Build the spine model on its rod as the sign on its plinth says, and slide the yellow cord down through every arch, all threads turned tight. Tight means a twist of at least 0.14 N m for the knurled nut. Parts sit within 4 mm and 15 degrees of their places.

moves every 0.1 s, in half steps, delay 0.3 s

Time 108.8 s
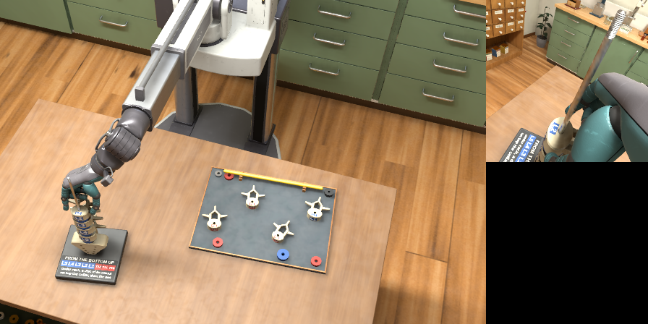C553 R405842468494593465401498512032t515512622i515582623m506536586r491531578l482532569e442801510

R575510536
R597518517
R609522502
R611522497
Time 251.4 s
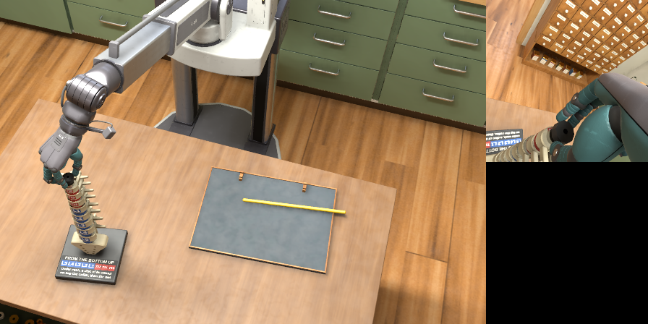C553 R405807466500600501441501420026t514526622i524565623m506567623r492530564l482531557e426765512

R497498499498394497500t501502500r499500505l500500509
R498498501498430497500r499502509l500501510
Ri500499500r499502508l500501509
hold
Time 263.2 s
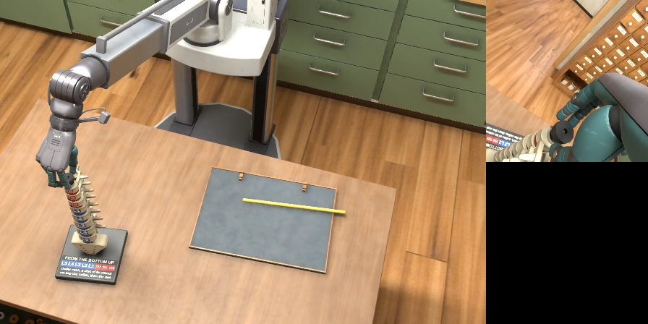C553 R405807466499600501477501403029t513524623i524568623m506568623r492528566l483531557e417765515

Rl501500505
R500500500501494497500r500501503l501500505
Rr500501503l500501502
Rl500501502
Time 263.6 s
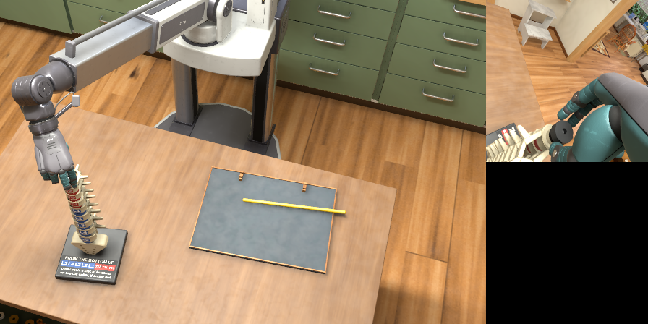C553 R405807466499600500544500410029t514525622i524569623m506569623r491530573l482531564e401765511

R498500501500502500500t501501500i500495499m501499500l500502503
Rt501505500i500492499m501495500r500500501
R499500498500504500500
R499500498500504500500t500501500i500499500m500495500
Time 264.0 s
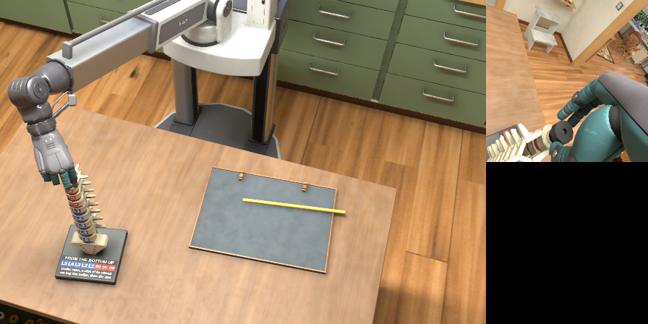C553 R405807466500600500547500412029t514525622i523569623m506569623r491531577l482531567e400765510

R500500500500504500500t500499500i500502500m500495500l500500501
R500500500500504500500t500501500i499500500m500499500
R497500499500512500500t501508498i499496499m499498498r500500498
R497500499500546500500t502513497i499493499m499496498r500499496l501499497
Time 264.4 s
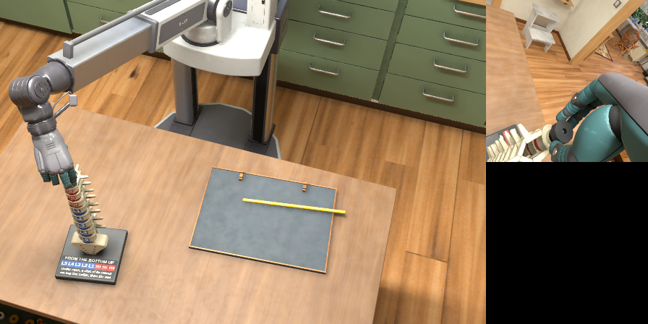C553 R405807466500600500544500410023t515527622i524564623m507564623r491531579l482532570e400765511

R498500501500586500500t501509498i500496500m500497499
R498500501498606501500t501509497i500496499m500497499r500499496l502499496
R498500501498610501500t502510497i499495499m500496499r500499496l502499496
R500500500498610501500t503511497i499494499m500494498r500499496
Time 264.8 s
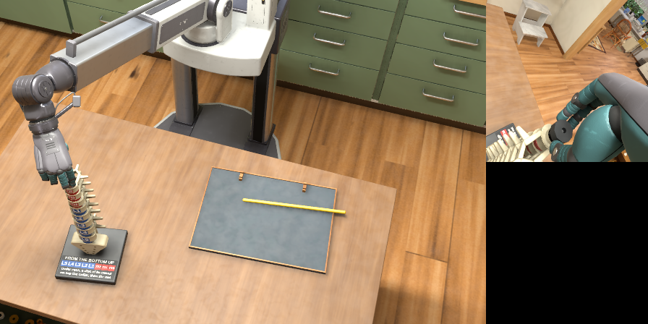C553 R405807466500600500531500405022t515527622i523564623m506563622r491531578l482532570e403765512

R500498500499612503500t503513497i499493499r500499496l501499496
R500498500499612503500t503514496i499492498m500493497r500499496l501499496
R500498500499612503500t503515495r500499496
R500498500501612502500r500499496l500500498
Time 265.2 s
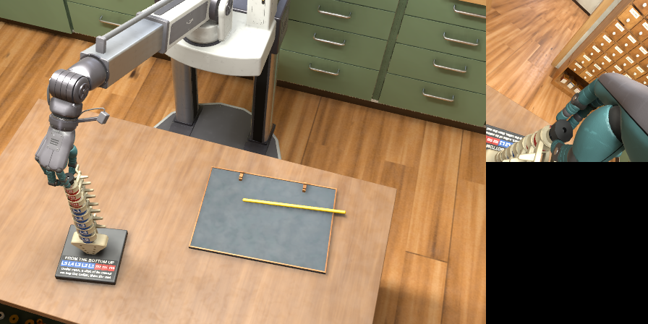C553 R405807467501600500456501410021t514528622i524564623m506564623r492530574l484530564e421766515

R499498498501604502500r500499496l500501499
R499498498501568502500r500499496l500501499
hold
Rt505515495r500500497l500501498
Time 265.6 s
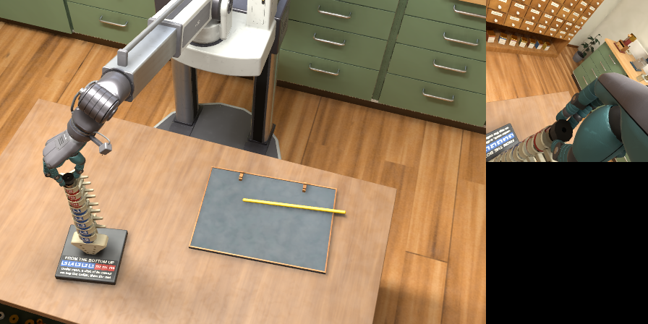C553 R405807467501600500405500469020t514529622i524564623m507563623r492529570l484529560e435765502

hold
R497498499500500500500t504511497i499494499m499494498
Rt501504499i500498499m500498499r500500501l500500501
R497498499500490500500t499500500i500500499m500501500
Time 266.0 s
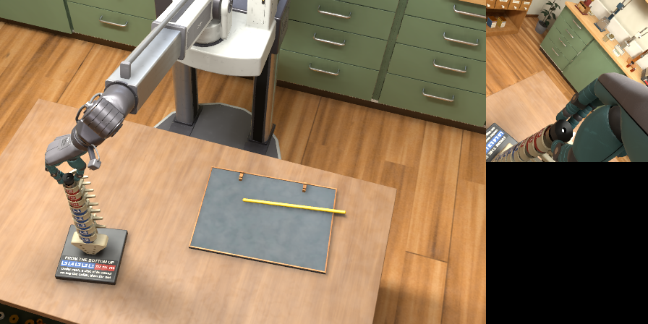C553 R405807467500600500400500499020t514528622i524564623m507563623r492528567l483530558e438765494

R497498499500452500500t499499500i500501500
R497500499502412499500m500501500
R498500501502392499500t500499500i500501501m500501500
R499500498500388500500t500498500i500502500m500503500
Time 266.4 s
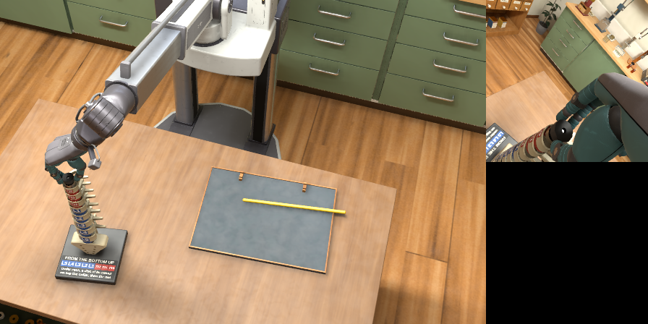C553 R405807467500600500400500496022t514527622i524565623m507564623r492528567l483531557e438765495

R497500499499388498500
R497500499499388498500t500499500i500502500m500503500r500500502l500500502
R497500499499386498500t501501500r500502505
R499500498499386498500t501501500r500501506l500499506
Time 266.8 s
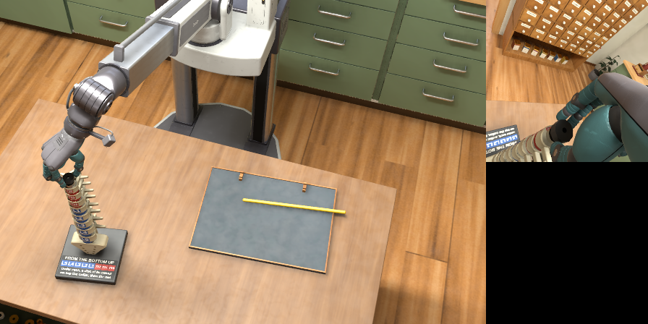C553 R405807467500600501426501433025t514526622i524566623m507566623r492528567l483531558e430765510

R499500498499388498500i500501500r499502507l500501509
R499500498499394498500r499502506l500501509
R499500498500432496500r500501503l500501504
R497500499500472496500r500501502l500501503
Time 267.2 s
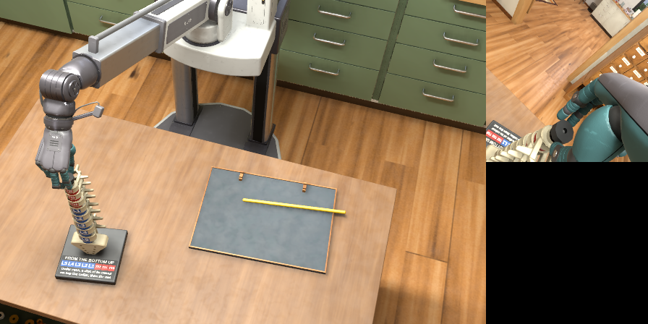C553 R405807467499600501497501400028t514526622i524568623m507569623r492529571l483531560e412765515

hold
hold
R500500500500502500500t500503500i500496500m500498500l499501502
R500500500500504500500t500506500i500493500m500495500
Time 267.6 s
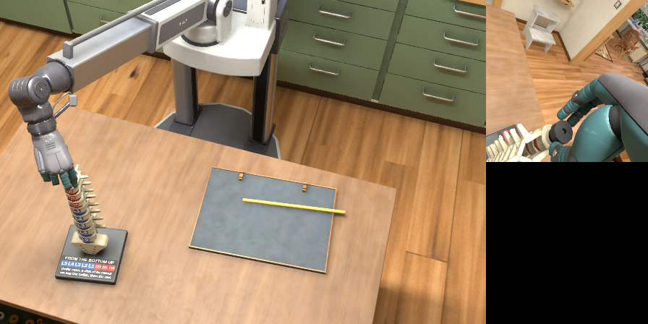C553 R405807466500600500546500411029t515525622i524569623m507569623r492531577l483531568e400765510

R500500500500504500500i500493499
R499500498500504500500t501500500i500493499m500495500l500500501
R499500498500504500500i499499500m500495500
R500500500500512500500m500495500
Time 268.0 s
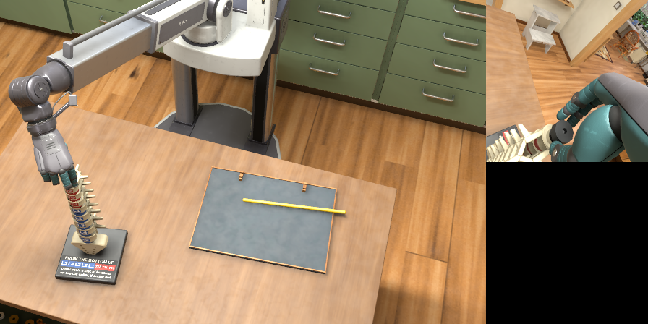C553 R405807466500600500545499411025t514527622i524566623m507567623r491531578l482532570e400765511

R498500501500546500500t501506499i499499500m500499500
R497500502500586500500t501512497i499495499m499497498r500500497l501500498
R497500502500606500500t502517495i499493498m499494497r500499496l502499496
R498498501498612501500t503518494i499491498m499492496r500499496
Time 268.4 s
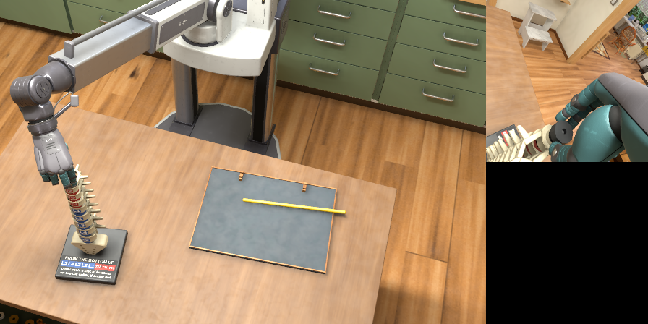C553 R405807466500600500541500409023t514525623i524564623m507563624r491531578l482532570e401765511

R498498501499612503500m500491496r500499496l502499496
R498498501499612503500t503516495r500499496l502499496
R498498501499612503500i498490498r500499496
R498496501499612503500r500499496l501499496
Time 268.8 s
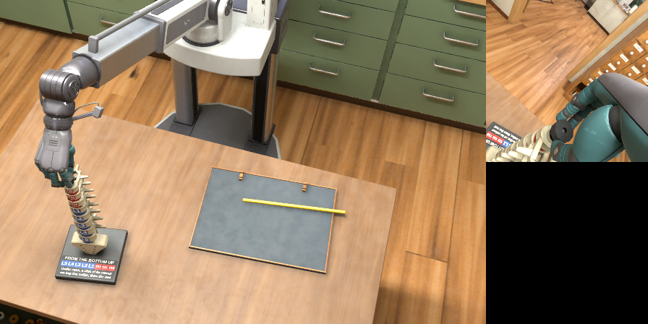C553 R405807467501600500474501403020t514528622i524564623m506563623r492531575l483531567e417766516

R498496501499612503500r500499496
R500496500501604502500
R500496500501568502500m499492497r500499496l500500498
hold
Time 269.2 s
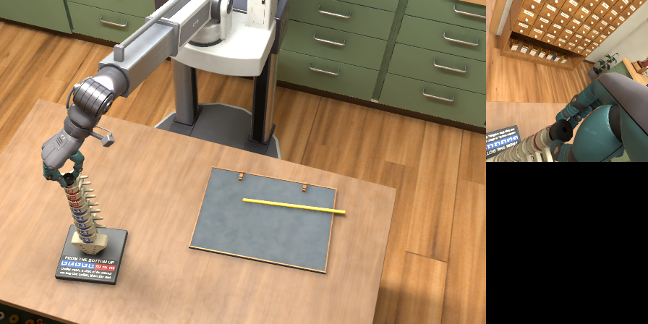C553 R405807467501600500413500451020t514528622i524563623m507563623r492529572l484530562e433766506

R498496501500506500500i499492498r500499496
Rr500500496l500501499
hold
Rt503513497i499494499m500494498r500500498
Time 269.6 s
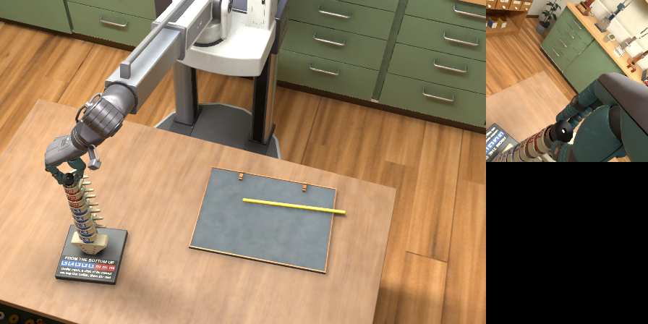C553 R405807467500600500400500499020t513528622i524563623m506563623r492528568l483530559e438765494

R498498501500498500500t501504499i500498499m500498499r500500501l500500501
R498498501500490500500t500499500i500501500m500501500
R500498500500452500500
R499498498502412499500t500499500i500501500m500501500
R498500501502392499500i500501500m500501500
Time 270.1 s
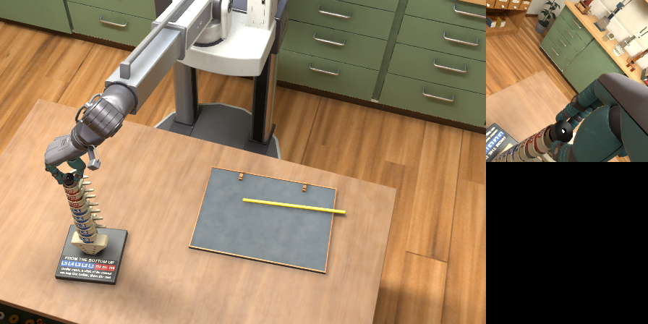C553 R405807467500600500400500499021t513527622i524563623m506563623r492528566l483530558e438765494

R497500499500388500500t500497500i500503500m500503500
R497500499497388499500t500497500i499504500m500504500
R499500498499388498500i499503500m500503500
R499500498499388498500t501501500i500502500m500502500r500500503l500501504
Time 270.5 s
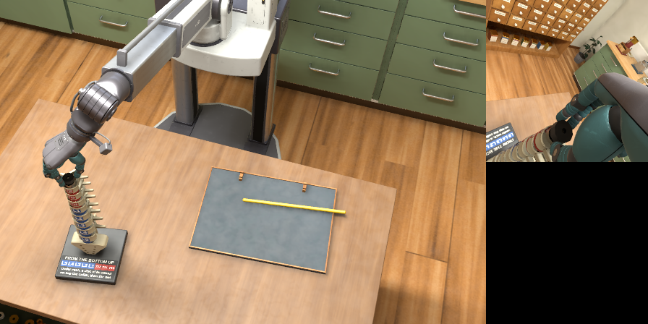C553 R405807467500600501414501449024t514526622i524565623m506565623r492528567l483530558e433765506

R499502498499386498500r500500505l500501506
R497502499499386498500r499502508l500500505
R499500498499394498500l500501508
R499498498499432498500t501501500r499502505
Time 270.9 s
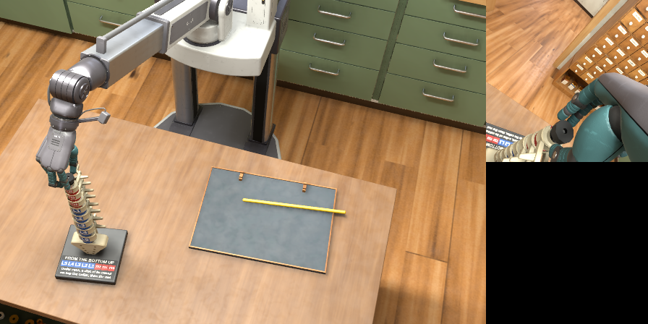C553 R405807467500600501477501403030t514523622i523569623m506569623r492528568l483530559e417765515

R498500501501472497500l500502506
Rr500501502l500501502
Rl500501502
R499500498t500503500i500494500m500497500
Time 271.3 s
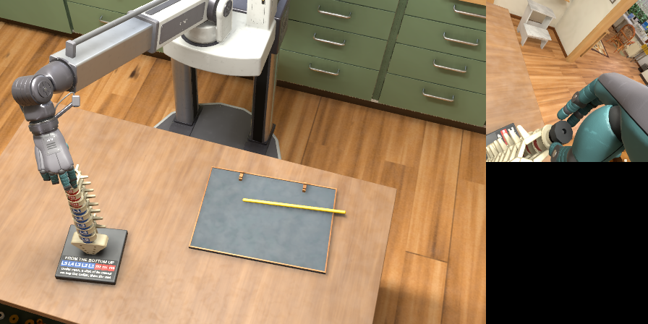C553 R405807466499600499544500410029t514525622i524569624m506569623r491530576l482531567e401765511

R499500498500502500500t500506500i500491499m500494500
R499500498500504500500i500491499
R500500500500504500500t500501500i500498500m500494500l500500501
R500500500500504500500t500501499m500494500
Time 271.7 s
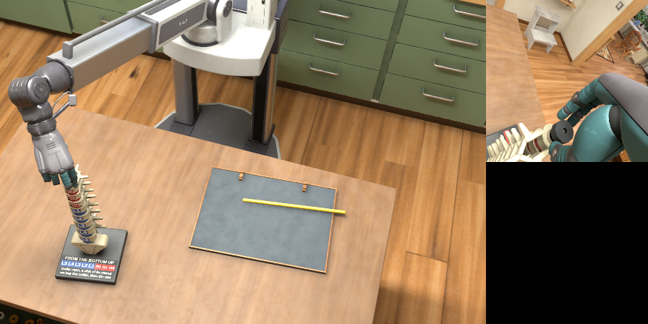C553 R405807467500600500546500411028t515526622i524568623m506569623r491531578l482532569e400765510

R497500499500504500500t501507498i499496499m500498499
R497500499500512500500t501513497i499493499m500496498r500499497l501500499
R498500501500548500500t502516496i499492499m500495497r500499496l501499496
R498500501500586500500l502499496
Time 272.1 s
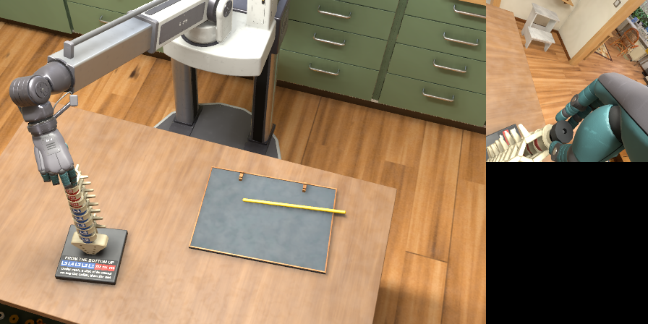C553 R405807466500600500544500410022t515526623i524564623m506563624r491531578l482532570e400765511

R498500501498606501500i498492498m499494497r500499496l502499496
R498500501498610501500t503516495i498492498m499493497r500499496l502500496
R498498501498610501500t504518494i498491498m499492497r500499496l501499496
R498498501498610501500i498490498r500499496l501499496
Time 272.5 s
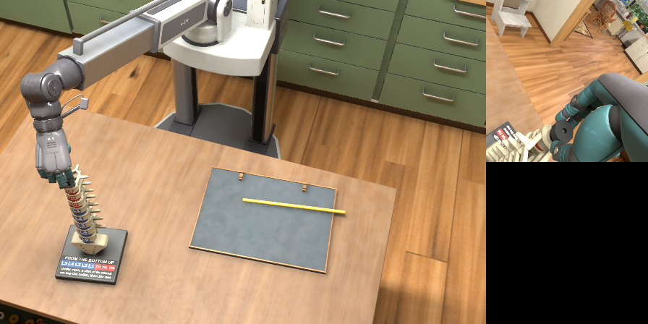C553 R405807466500600501513501401020t514528623i525563623m507563623r491530576l483531567e408765514

R498498501499612503500i498489498r500499496l500499496
R498498501499612503500r500499496
R498498501501612502500r500499496
R498498501501604502500r500499496l500501499
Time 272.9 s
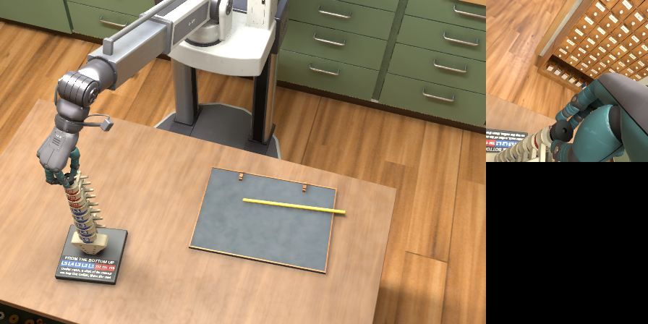C553 R405807467501600500439501421020t514529622i524564623m506563623r492529572l484530562e426766513

R498496501501568502500
hold
Rr500500497l500501499
hold
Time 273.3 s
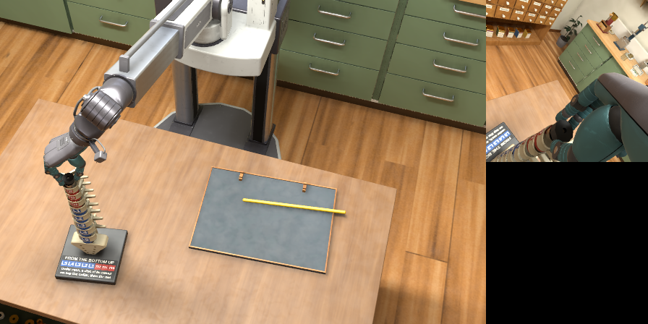C553 R405807467501600499401500487020t514528622i524563623m506563623r492528568l484530558e437765498

Rt503514496i499492498m500494498r500500498
R498498501t501505499i500497499m500498499r500500501l500500501
R498498501500490500500t500499500i500501500m500501500
R498498501500452500500
R497500499500414500500t500499500i499501500m500501500
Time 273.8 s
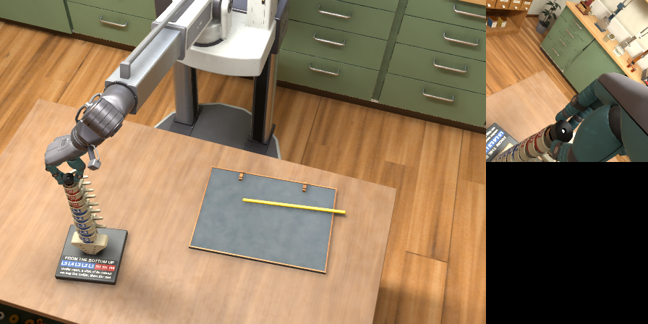C553 R405807467500600500400500499020t514528623i525563623m506563623r492528565l483531556e438765494

R497500499500392500500i500501500m500501500
R499500498500388500500t500497500i500503500m500503500
R499500498500388500500t500497499i500506500m500506499r500500503l500499504
R499500498499388498500t500498499i499504500m500504500r500501506l500500505
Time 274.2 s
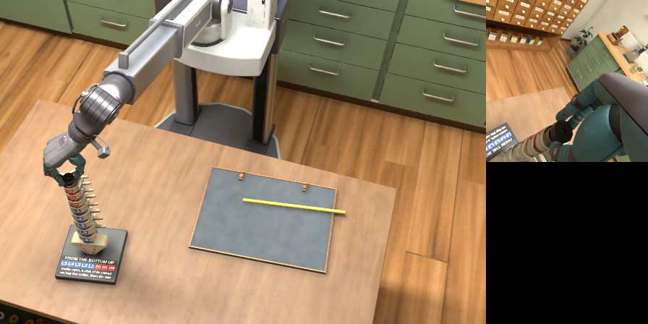C553 R405807467500600500409500458024t514526623i524565623m506564623r492528567l483531557e435765502

R497500499499386498500t501501500l500500509
R497500499499386498500t501502500i500500499l500500505
R499500498499386498500r500501503l500500504
R499500498501394497500m501500500r500501503l500500503
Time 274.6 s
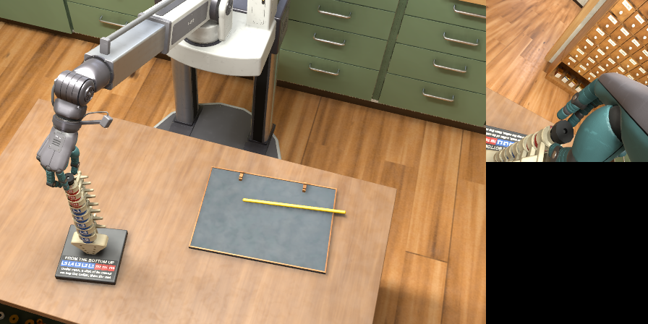C553 R405807467500600501467501406031t514523622i524570624m506569623r492528571l483531561e422766515

R499500498500432496500
R497500499498474497500r500501502l500501503
Rt500501500
Rr499501501l500501502
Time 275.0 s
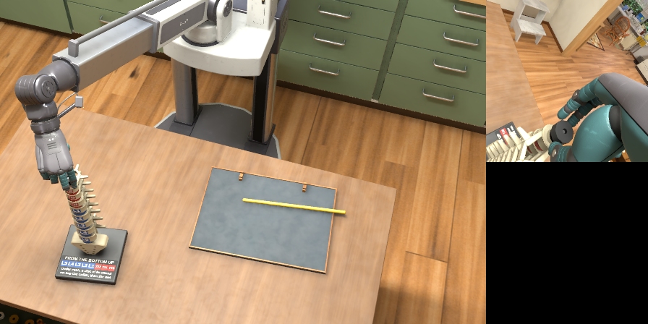C553 R405807466499600500542501409029t515525622i524569623m506569623r492529575l483531566e403765512

R500500500502500499500t500503500m500497500r499501501l500501503
Rt500506500i500497501m500494500
R499500498500504500500l500501502
Rt500501500i500495500m500494500
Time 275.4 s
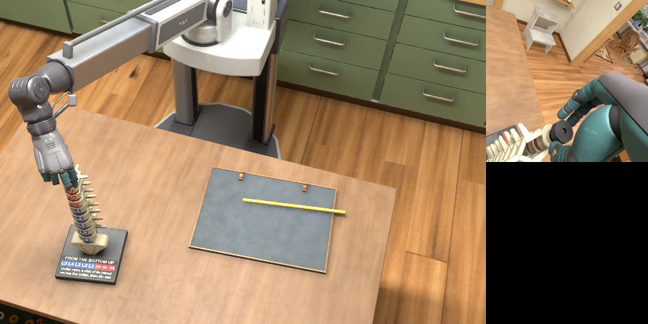C553 R405807466500600499546499411029t515526622i524569623m507569623r491531577l482532569e400765511

R499500498500504500500t500500499i500493499m500498499
R500500500500504500500i500492499
R500500500500512500500t500504499i499498500m500497499
R498500501500546500500t501511497i499498499m499494498r500499498l500500499
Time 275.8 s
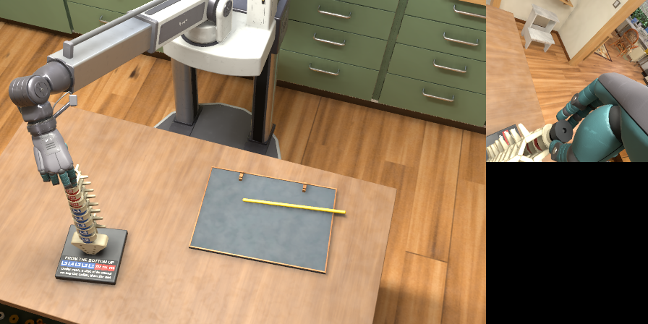C553 R405807466500600500544500410023t515527623i524566623m507564624r491531579l482532570e400765511

R498500501500586500500t502515496i498496499m499493498r501499496l501499496
R498500501500606500500t502515496i499494499m499493498
R498498501498610501500t503515496i499493499r500499496l502499496
R498498501499610503500t503516495i499492498m500491497r500499496l502500496
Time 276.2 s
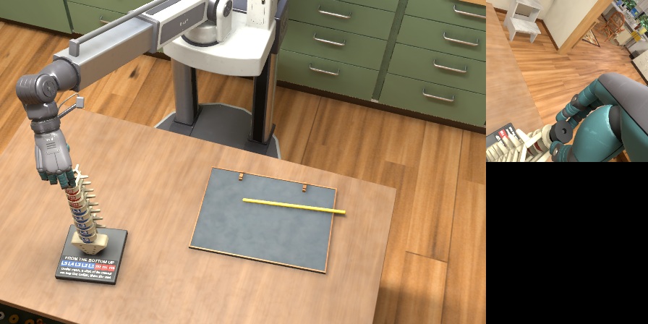C553 R405807466500600500523500403021t514527622i524564623m506563623r491531578l482532570e403765513

R498498501499612503500t503517495i499491498r500499496l501500496
R498498501499612503500r500499496l501499496
R498498501499612503500r500499496l500499496
R498498501501612502500i498491498r500499496l500500496
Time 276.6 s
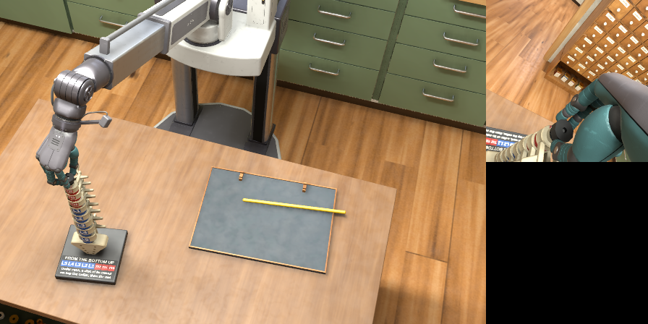C553 R405807467501600500447501415020t514529622i524564623m506563623r492530574l484531564e421766515

R498498501501606502500
R500496500501568502500r500499496l500500498
Rr500500496l500500498
R498498501500506500500
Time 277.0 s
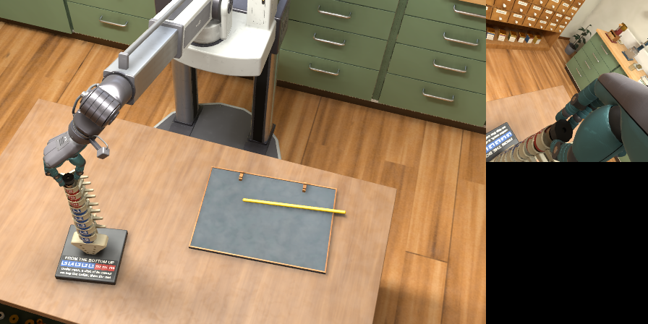C553 R405807467501600500402500478020t515528622i524564623m506563623r492529569l483531559e435766502

hold
Rr500500497
Rt502511497i499494499m500494498r500500498
R497498499500498500500t501504499i500498500m500498499r500500499
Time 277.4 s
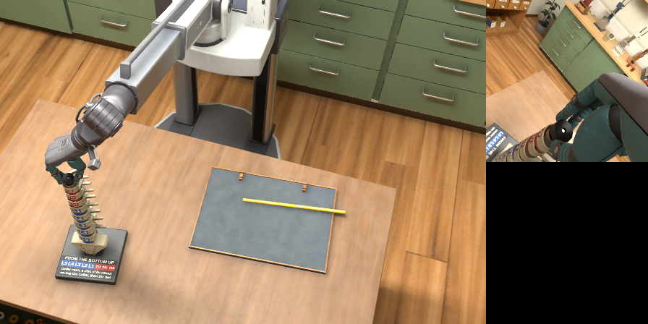C553 R405807467500600500400500499020t514528622i524564623m506563624r492528566l483531557e438765494

R497498499500488500500t500499500i500501500m500501500r500500501
R497498499502452499500
R499500498502414499500i500501500m500501500
R498500501500392500500t500499500i500501500m500501500
R497500499500388500500t500497500i500503500m500503500
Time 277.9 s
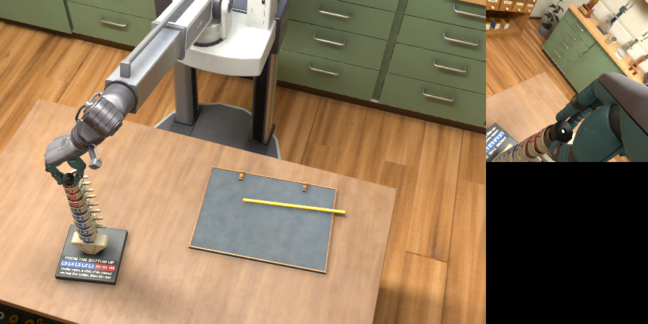C553 R405807467500600500400500492023t514527623i524565623m507564624r492528565l483531556e438765495

R497500499499388498500t499496500i500504500m500504500
R499500498499386498500t500497500
R499500498499386498500t500500499m500503499r500500503l500499505
R499500498499386498500t501502499m500501499l500500508
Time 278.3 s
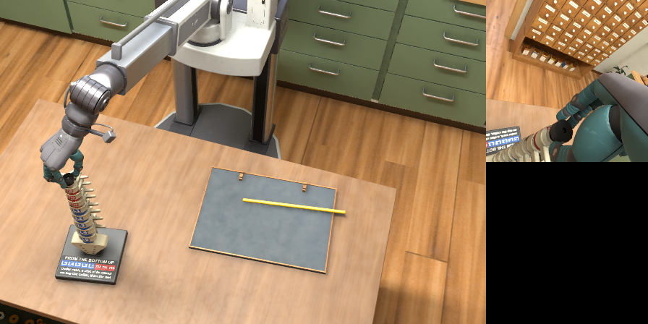C553 R405807467500600501433501426027t515525623i524567623m506566624r492528566l483531556e430766510

R499500498499388498500r499502508l500500506
R499500498498394497500t500502500r499502507l499502509
R497500499500432496500
R497500499501472497500t500501500r500501503
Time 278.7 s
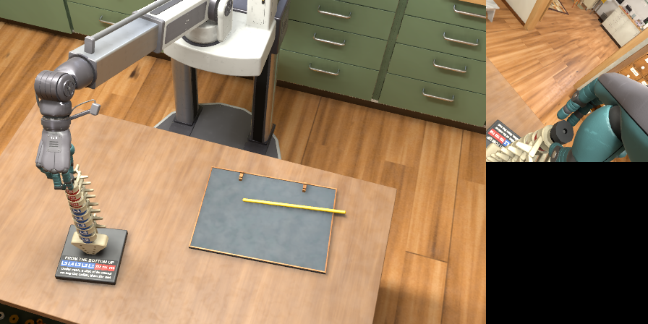C553 R405807466499600501508501400030t515524622i524569623m507570623r492528569l483530561e412765515

Rr500501502
R500500500l500501502
Rt500502500i499496500m500498500r500501501l500501502
R498500501500502500500t500505500i500493499m500495500
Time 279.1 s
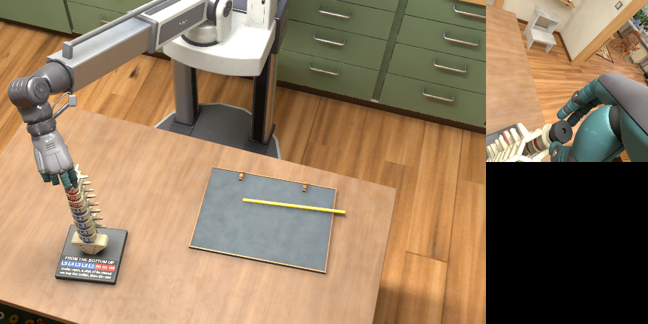C553 R405807466500600500546500411029t515525622i524569623m507569623r491531576l482532568e400765510

R500500500500504500500i500492499m500495500
R500500500500504500500t500499500i500493499m500495500
R499500498500504500500i499500500m500495500
R499500498500504500500m500497500
R498500501500512500500t501508498i499498499m500498499r500499499l501500500
